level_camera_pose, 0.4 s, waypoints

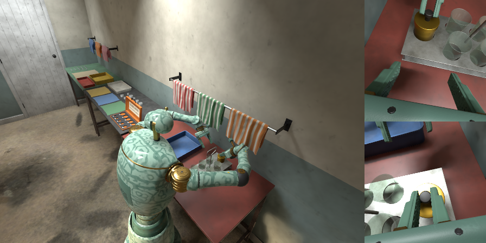R 324 973 1041, -44 71 55, 78 0 63, 18. L 222 967 1147, 43 71 -55, -78 -1 -63, 80. Base. Camera 1084, 1 55 84, 100 -2 0
R581743510456571555578500563018 L555742537543571445422499437080 B500500500

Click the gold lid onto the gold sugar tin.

R581745510456571554578500563009 L556742537
